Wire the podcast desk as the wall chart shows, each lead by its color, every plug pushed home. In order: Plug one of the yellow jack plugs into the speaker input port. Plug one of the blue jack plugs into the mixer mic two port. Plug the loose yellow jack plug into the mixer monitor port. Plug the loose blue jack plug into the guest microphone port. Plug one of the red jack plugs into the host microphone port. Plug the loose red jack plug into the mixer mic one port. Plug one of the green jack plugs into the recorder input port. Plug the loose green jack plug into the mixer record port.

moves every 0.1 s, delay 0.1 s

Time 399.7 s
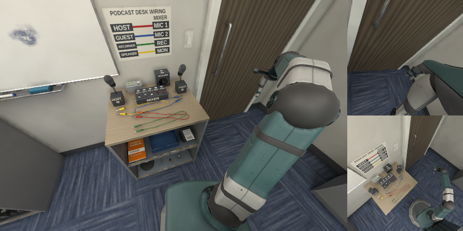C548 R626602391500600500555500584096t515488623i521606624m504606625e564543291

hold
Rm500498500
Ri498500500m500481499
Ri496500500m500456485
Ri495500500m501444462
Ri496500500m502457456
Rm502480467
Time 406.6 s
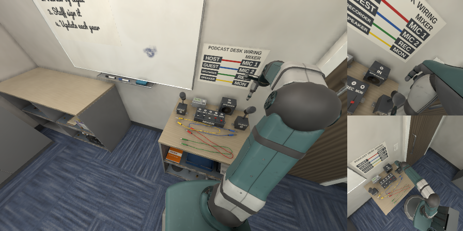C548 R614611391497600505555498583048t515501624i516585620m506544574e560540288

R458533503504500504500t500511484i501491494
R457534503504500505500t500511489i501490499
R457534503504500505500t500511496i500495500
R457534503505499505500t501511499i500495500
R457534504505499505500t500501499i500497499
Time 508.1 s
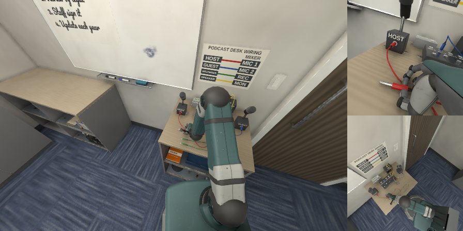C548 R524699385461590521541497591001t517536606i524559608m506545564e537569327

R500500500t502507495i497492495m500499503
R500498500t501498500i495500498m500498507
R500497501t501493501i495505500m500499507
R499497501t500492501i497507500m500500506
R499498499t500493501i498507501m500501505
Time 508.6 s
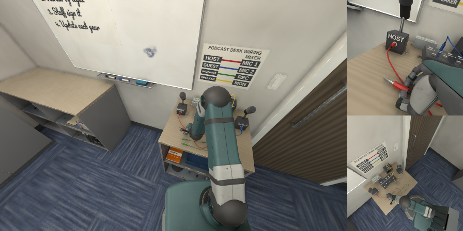C548 R524699385461590521541497591005t518532607i519561607m506543570e537568327

R498499495500500501500t500498499i499503500
R496499491
R495499489501500502500i500499500m500500501
R495500489
R495500489
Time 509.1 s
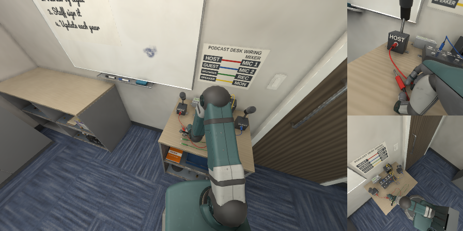C548 R522698381459589521542497591011t518529606i517566608m506544574e536567326

R495500490500500501500
R497501496
R500502501
R501502503
R501503502
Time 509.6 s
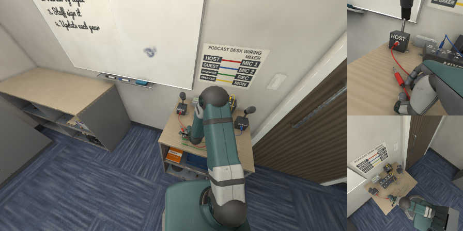C548 R521699379458588522542497591011t518529606i517565608m506544574e535567326

R500503501
R500503500
hold
hold
Rt500500501
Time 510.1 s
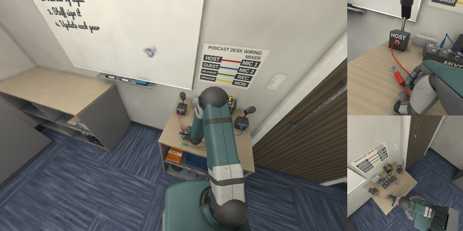C548 R521700379458588522542497591011t518529606i517565608m506544574e535569327

R500499501t499496501i500503500
R499496503501501502500
R498495505502503504500
R496497508504505507500t500499500
R495500511505506508500
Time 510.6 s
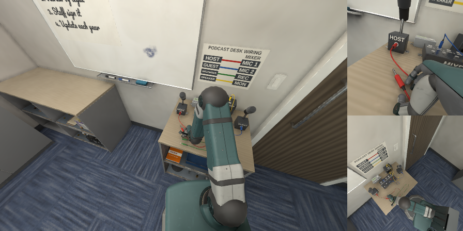C548 R520698381456586525545497589016t517525607i517568608m506544574e535568327

R495501513505506509500
R496501511504506508500
R498504507503504506500
R499505503502502503500
hold
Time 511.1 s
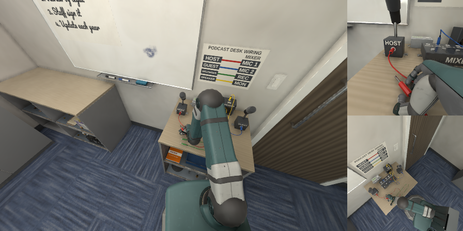C548 R518699386447577535553498585016t517525607i517568608m506544574e534573330

R500501500
hold
hold
Rt500505500i500495500
R500502501
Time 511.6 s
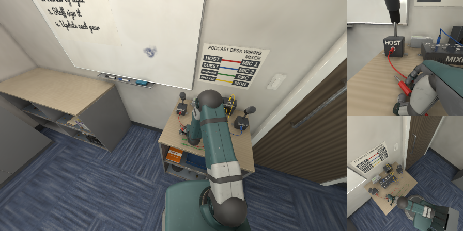C548 R518699386447577536553498585016t517525606i517568608m506544574e534574331

R500502501499498497500i500495500
R501501500497496494500i500497500
R500501500495494492500
R500501500494492490500t499502500
R500501500495493491500t499500500i501497499
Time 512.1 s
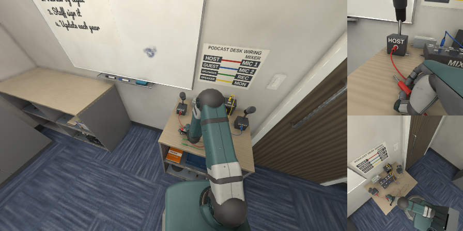C548 R518700386452583528547497588008t519531606i518563608m506544574e534572330

R500501500497495494500t500505497i502492496m500500497
R500501500498497497500t500511495i502487493
Rm500500497
Rt500506498i501494498m500500497
Rt500501501i500498501m500500497
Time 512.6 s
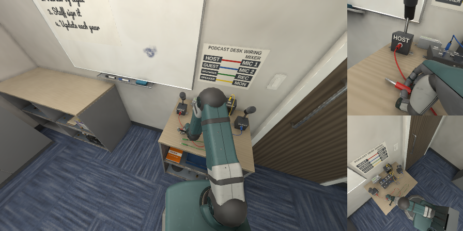C548 R518700386457588522541497591002t518534604i519558606m506544571e534570328

Rt500500501m500500497
Rt501503500i501495499m500500497
R500502500t501507497i502492496m500500497
Rt501509496i502490495m500500497
Rt501511495i502489494m500500497
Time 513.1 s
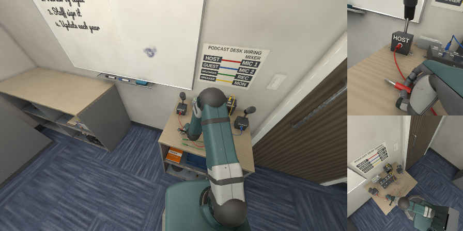C548 R518700386457588522541497591002t518534605i519558607m506544566e534570328

Rt501512495i501488494
Rt502513494i502487493m500501498
hold
Ri503487493m500501499
R499500500
R500492500
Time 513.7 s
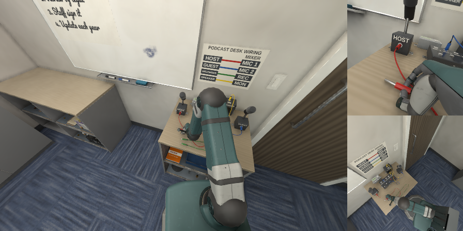C548 R518700386457588522541497591001t518535605i518557607m506545563e534570328

R501482501501499498500
R505475506502496494500t501510496i502490495
R510475512503493490500t501506498i502493497m500500499
R513481517504491487500
R513487518505490486500i501493496
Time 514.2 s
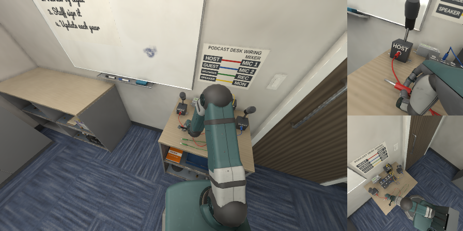C548 R521691389463590522535492593002t517535606i519557608m506545563e536563323

R514489518505490485500
R515490517505490485500
R514491517505490485500
R514490518505490485500
R515490517504490484500
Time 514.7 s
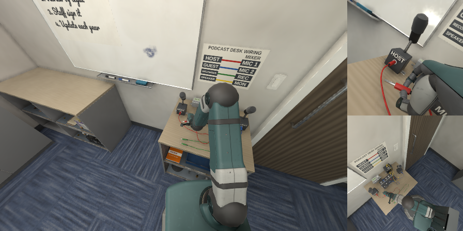C548 R529685399485596525512477596002t517534606i518557608m507545562e539562322

R514491516504490484500
R514491517504491485500t501507497
R514491517504491485500m500500501
R514491517504491484500
R514492516504491484500
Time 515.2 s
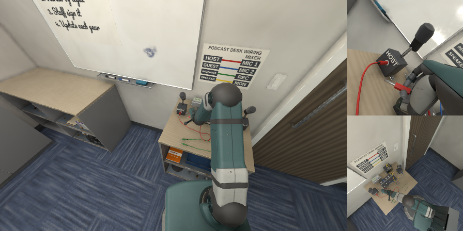C548 R537680408508595532487469594002t517534606i518557608m507545562e542562322

R514492516503491484500
R514491516503491484500t501508496i502492496
R514492516503492484500t501507497i502493497
R515492516504492483500
R514492516503492483500i501492496
